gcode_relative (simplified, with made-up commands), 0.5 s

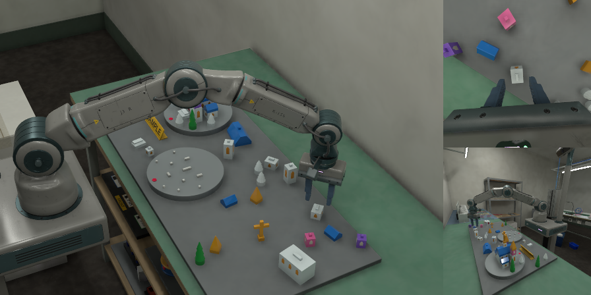R 701 -254 898, 0 0 -100, -69 72 0, 45. Base. Camera -90 -1307 2052, 35 71 -61, 90 -44 0

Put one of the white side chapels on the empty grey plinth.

G91 G1 X0.8 Y0.3 Z-9.6
